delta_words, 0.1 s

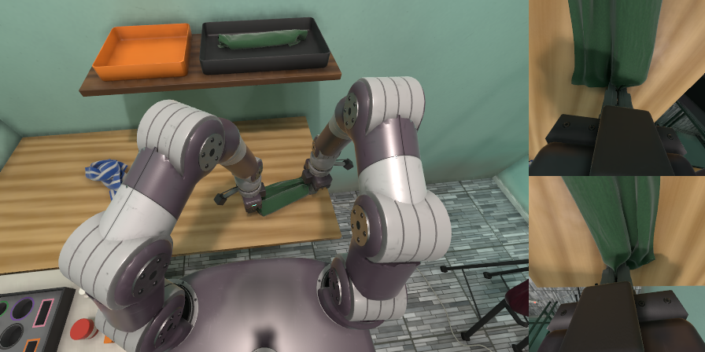R 164 687 406, 0 100 1, -30 -1 96, 8. L -44 686 335, -1 100 -1, 30 0 -95, 7. Base. Head -6 56. Camera 1460, 0 83 56, 100 0 0

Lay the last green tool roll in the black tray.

R left 1 up 5 tipaway 0 close 3 L up 5 away 1 tipaway 0 close 3 B500500500 E501500
